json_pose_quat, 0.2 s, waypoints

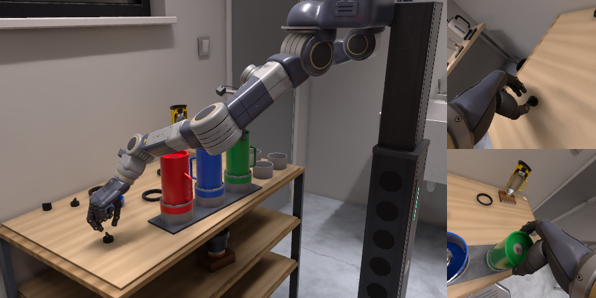R 420 16 227, 2 1 -100, 79 -61 1, 78, tips 6 0 124, 26 92 126, 7 93 124, -11 43 56, -22 42 51. L 520 521 66, 0 0 -100, -42 -91 0, 24, tips 15 -27 124, 24 -66 125, 6 -66 126, -10 -40 66, -21 -39 60. Base. Camera -345 1141 615, 56 -77 -31, -81 -59 -1
{"right": {"position": [0.420, 0.016, 0.227], "rotation": [0.002, -0.897, -0.442, -0.011], "gripper": 0.078, "thumb": [0.006, 0.000, 0.124], "index": [0.026, 0.092, 0.126], "middle": [0.007, 0.093, 0.124], "ring": [-0.011, 0.043, 0.056], "little": [-0.022, 0.042, 0.051]}, "left": {"position": [0.520, 0.521, 0.066], "rotation": [0.000, 0.977, -0.214, 0.000], "gripper": 0.024, "thumb": [0.015, -0.027, 0.124], "index": [0.024, -0.066, 0.125], "middle": [0.006, -0.066, 0.126], "ring": [-0.010, -0.040, 0.066], "little": [-0.021, -0.039, 0.060]}, "base": [0.000, 0.000, 0.000]}

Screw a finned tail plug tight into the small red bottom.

{"right": {"position": [0.418, 0.015, 0.214], "rotation": [0.006, -0.899, -0.438, -0.001], "gripper": 0.063, "thumb": [0.016, 0.056, 0.115], "index": [0.022, 0.064, 0.124], "middle": [0.005, 0.065, 0.120]}, "left": {"position": [0.524, 0.520, 0.047], "rotation": [0.001, 0.979, -0.205, 0.000], "ring": [-0.011, -0.040, 0.066], "little": [-0.020, -0.039, 0.060]}}
